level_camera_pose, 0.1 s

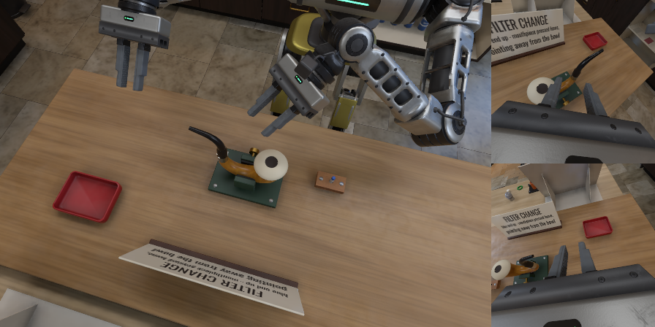R -215 436 366, -21 63 -74, -97 -1 26, 22. L 34 486 314, -69 62 -38, -52 -6 85, 42. Camera 679, 1 91 41, 100 -1 0
R446609341479563426403499526022 L508621328431562462448494585042

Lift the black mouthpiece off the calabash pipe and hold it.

R445614339480569430404500527022 L503624329437567461447499585042
